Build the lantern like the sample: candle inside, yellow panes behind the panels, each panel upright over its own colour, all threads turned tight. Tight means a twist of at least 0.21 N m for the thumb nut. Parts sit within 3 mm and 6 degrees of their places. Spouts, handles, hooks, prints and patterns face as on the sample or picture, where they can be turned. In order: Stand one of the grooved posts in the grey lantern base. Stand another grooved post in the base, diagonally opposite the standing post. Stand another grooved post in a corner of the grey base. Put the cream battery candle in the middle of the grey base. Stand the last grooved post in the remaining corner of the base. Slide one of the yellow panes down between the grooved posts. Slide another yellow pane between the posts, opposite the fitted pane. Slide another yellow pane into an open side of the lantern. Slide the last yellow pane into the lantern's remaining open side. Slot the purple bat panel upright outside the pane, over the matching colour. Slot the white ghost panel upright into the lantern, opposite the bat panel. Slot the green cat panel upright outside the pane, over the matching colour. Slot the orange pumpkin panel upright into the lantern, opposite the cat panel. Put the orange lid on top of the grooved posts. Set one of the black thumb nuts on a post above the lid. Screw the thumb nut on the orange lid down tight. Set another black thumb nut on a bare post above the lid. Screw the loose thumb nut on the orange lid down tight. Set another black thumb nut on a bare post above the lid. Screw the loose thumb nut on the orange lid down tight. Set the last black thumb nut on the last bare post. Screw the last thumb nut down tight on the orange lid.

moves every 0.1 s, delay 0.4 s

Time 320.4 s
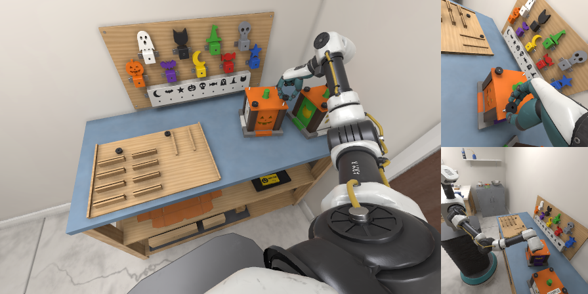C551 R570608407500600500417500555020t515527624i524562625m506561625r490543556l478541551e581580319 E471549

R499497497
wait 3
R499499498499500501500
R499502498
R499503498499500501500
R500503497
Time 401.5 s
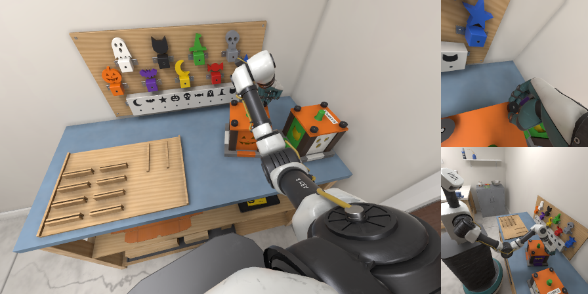C551 R548615405499600499581501559018t509530623i524562625m507564625r490540559l479539553e540603319 E471549

R500497497500536500500t516522493r499501499l500501499
R500497497500523500500
R499498498500492500500t518522493m499488495r499501499l500501499
hold
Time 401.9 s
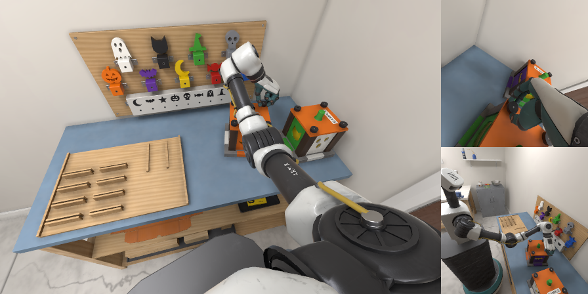C551 R548615405500600500600500498017t507530623i524561625m506564625r490541557l479540552e529588328 E471549

Rt519522492i497488496r500501499
hold
hold
R500498499501495500500t512515496i498491497m500493497
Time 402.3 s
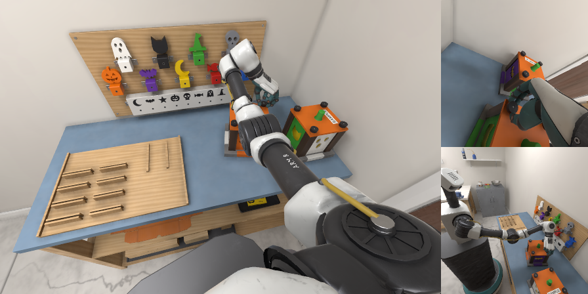C551 R548615405500600500600500493017t509530623i524562625m506563625r490542556l478542551e528587329 E471549

R500498499501488500500t503503499i499498499m500498499
R500498500500481500500t500498500i500501500m500501500
R500496500500478500500t500497500i500503500m500503500
R500488499500484500500t501494500i500507500m500507500r500499501l500500501
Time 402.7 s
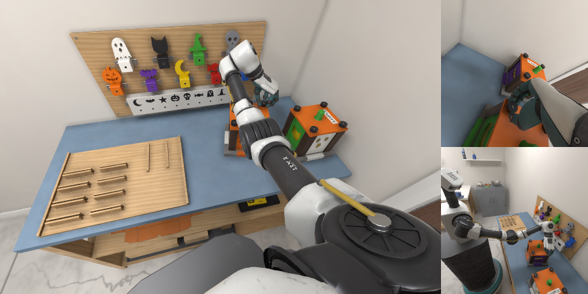C551 R548615405500600500600500496018t509530623i524562625m505563625r490543556l478542551e528588328 E471549

R501479498500493500500t504481500i500519500m500519500r500499504l500499504
R504471497500493500500t504482501i500518500l501497504
R509470495500489500500t504488501m501511500r500499506l500499504
R514475494500485500500i499504500l500500503
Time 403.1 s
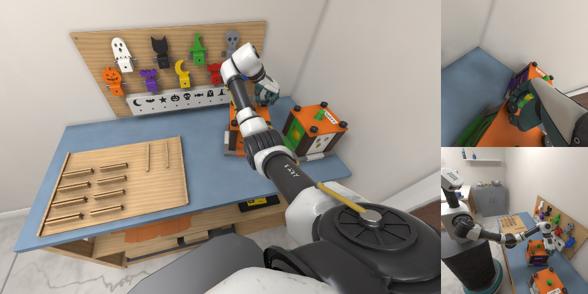C551 R548613405500600500598500522026t509526623i524566625m505567625r490542556l478542551e532594325 E471549

R517483493500483500500r500500504l500500503
R517490493500482500500r500500502
R516492494500482501500r500500502l501500502
R515492494500482501500
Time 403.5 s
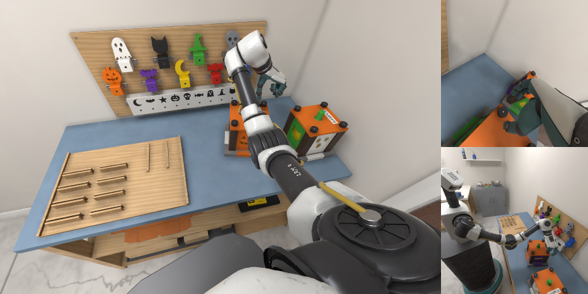C551 R552603404500600500593500536060t514509624i524584625m506584625r490541562l478540556e536594325 E471549

R515491494501482500500r500500502l501500501
R516492494501482500500
R516492494500482500500
R516492494500482500500
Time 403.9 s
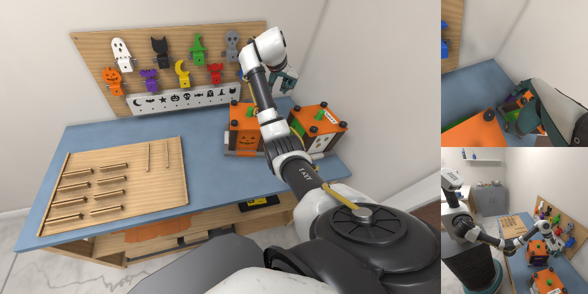C551 R559600402499600500581501559060t514509624i523584625m506584625r490541565l478540559e549597322 E471549

R516492494500483500500
R515492494500484500500
R513492494500485500500
R509494495501488501500
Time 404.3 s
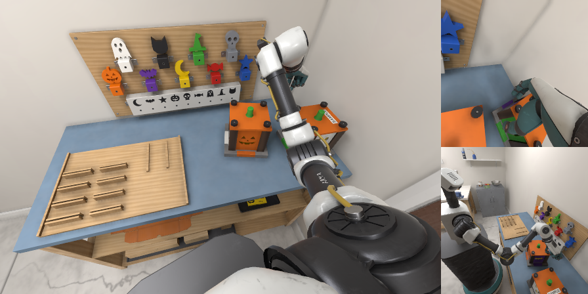C551 R566597400500600500563500578060t514509624i523584625m506584625r490541566l479539559e566597318 E471549

R506495496500491501500
hold
R500497499
hold
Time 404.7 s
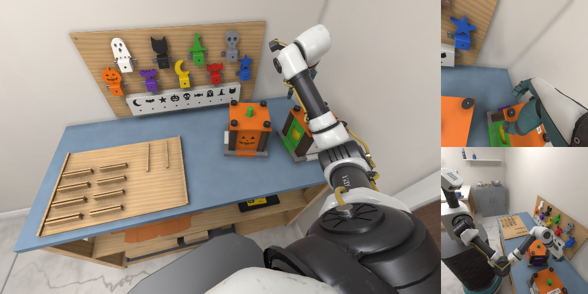C551 R571595398500600500545500589060t514509624i523584625m506584625r490541566l479539559e584590312 E471549

hold
hold
hold
R500498500
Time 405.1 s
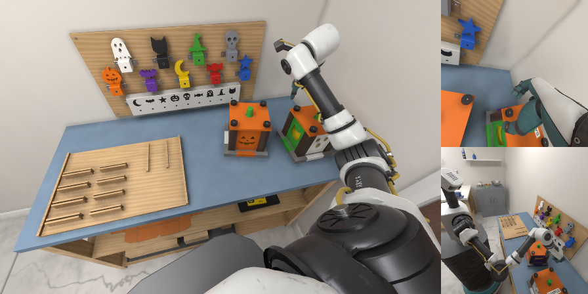C551 R572595398499600500541501591060t514509624i523584625m506584625r490541566l479539559e587587311 E471549

hold
hold
hold
hold
hold
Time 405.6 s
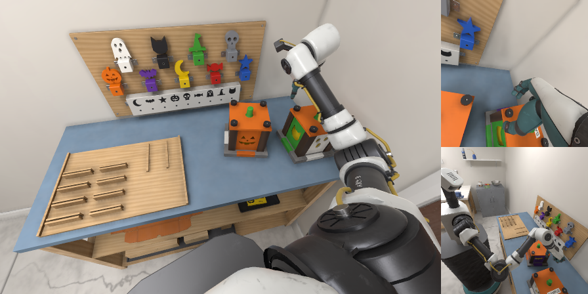C551 R572595398499600499541501591060t514509624i523584625m506584625r490541566l479539559e587588311 E471549

hold
hold
hold
hold
